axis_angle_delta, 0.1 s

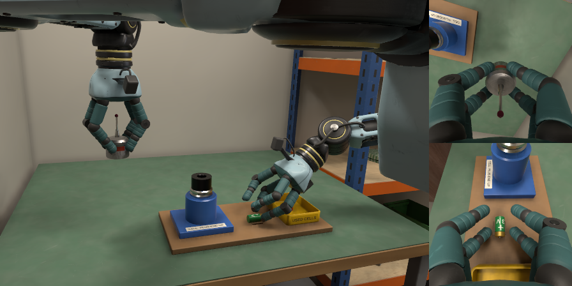R 478 8 49, 10 76 -64, 99 -13 0, 27, tips 19 -22 131, 19 22 131, -19 21 131, -19 -21 131. L 533 280 193, 0 0 -100, -12 99 0, 15, tips 19 15 129, 19 -16 130, -19 -16 129, -19 16 130. Base. Camera -88 381 358, 87 -41 -26, -42 -91 3

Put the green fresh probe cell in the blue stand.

right position: 0.0 0.0 -0.8; rotation: -0.79 -0.56 0.25 0.1; gripper: 2.7; thumb: 0.0 0.0 0.0; index: 0.0 0.0 0.0; middle: 0.0 0.0 0.0; ring: 0.0 0.0 0.0
left position: 0.0 0.0 0.1; gripper: 0.0; thumb: -0.2 -1.6 -0.7; index: 0.6 2.9 -1.7; middle: 0.6 2.8 -1.6; ring: 0.6 -3.0 -1.8
base: 0.0 0.0 0.0
